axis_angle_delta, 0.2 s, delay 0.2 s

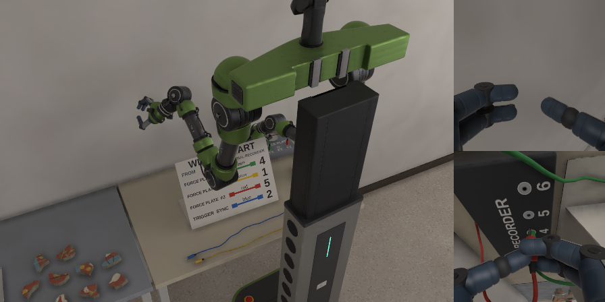R 505 -59 105, 4 50 -86, -99 11 1, 0, tips 0 -7 128, 12 -1 127, -12 12 131. L 622 388 432, 83 43 -35, -55 55 -63, 22, tips 0 20 129, 12 -19 131, -12 -19 130. Base. Camera -890 757 1487, 68 -35 -65, -48 -88 -3

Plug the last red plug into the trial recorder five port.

right position: -0.1 0.1 -0.2; rotation: 0.37 -0.46 0.80 0.2; thumb: 0.0 1.3 -0.7; index: 0.0 -0.6 -0.5; middle: 0.0 -2.3 -1.8
left position: 0.0 0.0 0.0; gripper: 2.2; thumb: 0.0 0.1 0.0; index: 0.0 0.0 0.0; middle: 0.0 -0.1 0.0
base: 0.0 0.0 0.0
